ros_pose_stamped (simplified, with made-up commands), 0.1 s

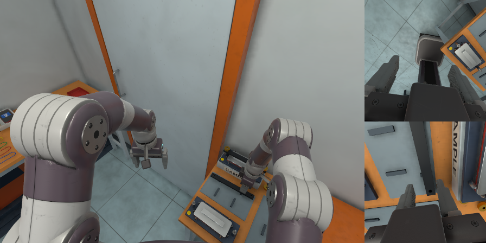R 447 -278 77, -1 0 -100, 86 -52 0, 42. L 390 137 326, 0 0 -100, 0 -100 0, 94. Base. Camera 25 3 902, 72 4 -69, 5 -100 0
right_pose: {position: {x: 0.4467, y: -0.2777, z: 0.0767}, orientation: {x: -0.871, y: -0.492, z: 0.004, w: 0.000}}
right_gripper: {position: 0.0417}
left_pose: {position: {x: 0.3900, y: 0.1369, z: 0.3259}, orientation: {x: -1.000, y: 0.000, z: 0.001, w: 0.000}}
left_gripper: {position: 0.0940}
base: {forward: 0.0000, left: 0.0000, turn_left: 0.000}

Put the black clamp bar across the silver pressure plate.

right_pose: {position: {x: 0.4577, y: -0.2607, z: 0.0646}, orientation: {x: -0.871, y: -0.492, z: 0.004, w: 0.001}}
left_pose: {position: {x: 0.3905, y: 0.1370, z: 0.3257}, orientation: {x: -1.000, y: 0.000, z: 0.001, w: 0.000}}
base: {forward: 0.0000, left: -0.0001, turn_left: 0.000}
